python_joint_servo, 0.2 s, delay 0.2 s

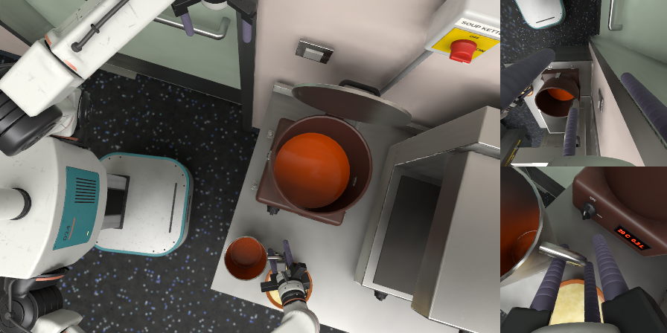R joints 100 35 65 75 -8 -77 55, 664 -69 103, -21 68 -71, 33 73 60, 46. L joints 167 -18 -50 86 63 -121 -4, 455 417 524, 0 0 -100, 0 100 0, 116. Torso joints 780. Camera 552 52 1248, -1 10 -99, 99 11 1
right.servo_j([1.745, 0.612, 1.133, 1.308, -0.133, -1.340, 0.962])
right.gripper.move(0.046)
left.servo_j([2.908, -0.306, -0.874, 1.499, 1.108, -2.119, -0.068])
left.gripper.move(0.116)
torso.move(0.780)

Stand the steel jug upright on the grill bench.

right.servo_j([1.794, 0.658, 1.160, 1.248, -0.071, -1.505, 1.016])
left.servo_j([2.909, -0.305, -0.874, 1.497, 1.108, -2.122, -0.066])
